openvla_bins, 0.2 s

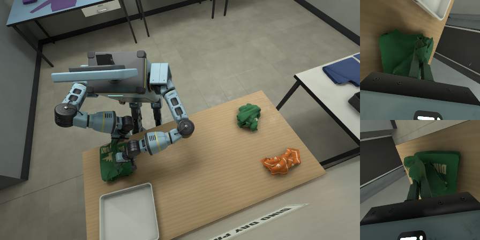R -429 152 1098, -56 63 53, 74 10 66, 7. L -376 278 1026, -58 59 56, -74 -9 -67, 7. Base. Camera 1131, -7 -49 -87

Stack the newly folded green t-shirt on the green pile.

135 130 137 126 124 131 15 136 130 137 127 123 131 10 128 128 128
